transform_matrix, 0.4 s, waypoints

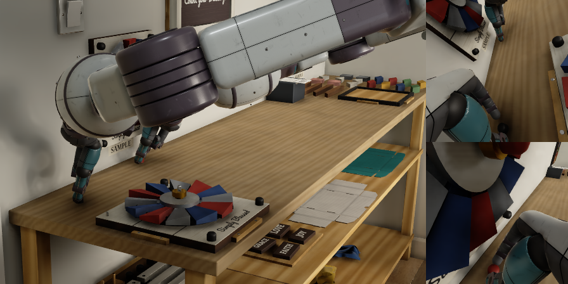R 884 97 21, 43 20 -88, 48 -88 3, 7, tips 23 36 153, 24 74 155, 9 54 86. L 758 396 29, 14 15 -98, -72 70 0, 14, tips 21 -34 153, 23 -82 155, 8 -54 92. Base. Camera -402 1255 531, 65 -72 -27, -74 -67 2
right matrix: 0.765 0.479 0.430 0.884 0.434 -0.878 0.205 0.097 0.476 0.030 -0.879 0.021; gripper: 0.007; thumb: 0.023 0.036 0.153; index: 0.024 0.074 0.155; middle: 0.009 0.054 0.086
left matrix: -0.684 -0.716 0.143 0.758 -0.699 0.699 0.153 0.396 -0.209 0.005 -0.978 0.029; gripper: 0.014; thumb: 0.021 -0.034 0.153; index: 0.023 -0.082 0.155; middle: 0.008 -0.054 0.092
base: 0.000 0.000 0.000

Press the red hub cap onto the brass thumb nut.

right matrix: 0.766 0.478 0.431 0.885 0.435 -0.878 0.201 0.096 0.474 0.033 -0.880 0.019; gripper: 0.000; thumb: 0.022 0.041 0.152; index: 0.024 0.071 0.155
left matrix: -0.687 -0.705 0.174 0.767 -0.695 0.708 0.126 0.405 -0.212 -0.034 -0.977 0.056
